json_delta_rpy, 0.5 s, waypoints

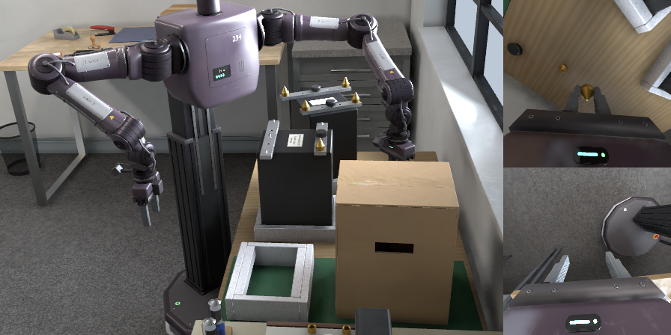R 180 -368 850, 0 1 -100, -63 77 0, 70. L 533 327 842, 0 0 -100, -98 17 0, 25. Base. Camera 1626 -1106 1790, -70 55 -45, 64 77 -7

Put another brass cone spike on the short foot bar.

{"right": {"position": {"x": 0.0, "y": -0.3, "z": -0.1}, "rotation": {"roll": 0.0, "pitch": -0.1, "yaw": 0.0}}, "left": {"position": {"x": -40.7, "y": -58.7, "z": 143.5}, "rotation": {"roll": -0.3, "pitch": 0.3, "yaw": 33.3}, "grip": 0.00}, "base": {"forward": -0.2, "left": -0.1, "turn_left": 0.0}}
